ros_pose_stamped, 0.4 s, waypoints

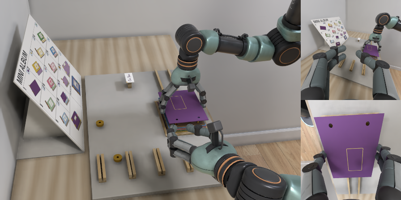R 374 -284 864, 0 0 -100, 100 0 0, 119, tips 0 -69 146, 12 68 147, -12 68 147. L 474 41 1045, 28 -94 -20, -96 -29 0, 23, tips 0 21 145, 12 -20 146, -12 -19 146. Base. Camera 669 601 1554, -17 -79 -59, -98 19 3
right_pose: {position: {x: 0.3739, y: -0.2837, z: 0.8637}, orientation: {x: -0.707, y: -0.707, z: -0.003, w: 0.000}}
right_gripper: {position: 0.1193}
right_thumb: {thumb_x: 0.0000, thumb_y: -0.0688, thumb_z: 0.1463}
right_index: {index_x: 0.0115, index_y: 0.0676, index_z: 0.1472}
right_middle: {middle_x: -0.0115, middle_y: 0.0675, middle_z: 0.1473}
left_pose: {position: {x: 0.4745, y: 0.0409, z: 1.0451}, orientation: {x: 0.621, y: -0.461, z: 0.508, w: 0.378}}
left_gripper: {position: 0.0231}
left_thumb: {thumb_x: 0.0000, thumb_y: 0.0208, thumb_z: 0.1448}
left_index: {index_x: 0.0115, index_y: -0.0196, index_z: 0.1463}
left_middle: {middle_x: -0.0115, middle_y: -0.0193, middle_z: 0.1462}
base: {forward: 0.0000, left: 0.0000, turn_left: 0.000}

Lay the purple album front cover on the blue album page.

right_pose: {position: {x: 0.3754, y: -0.2844, z: 0.8590}, orientation: {x: -0.706, y: -0.709, z: -0.004, w: 0.001}}
right_gripper: {position: 0.1051}
right_thumb: {thumb_x: 0.0000, thumb_y: -0.0435, thumb_z: 0.1496}
right_index: {index_x: 0.0115, index_y: 0.0474, index_z: 0.1503}
right_middle: {middle_x: -0.0115, middle_y: 0.0473, middle_z: 0.1503}
left_pose: {position: {x: 0.4746, y: 0.0408, z: 1.0449}, orientation: {x: 0.623, y: -0.460, z: 0.505, w: 0.382}}
left_gripper: {position: 0.0232}
left_thumb: {thumb_x: 0.0000, thumb_y: 0.0209, thumb_z: 0.1448}
left_index: {index_x: 0.0115, index_y: -0.0197, index_z: 0.1462}
left_middle: {middle_x: -0.0115, middle_y: -0.0194, middle_z: 0.1461}
base: {forward: 0.0000, left: -0.0001, turn_left: 0.000}
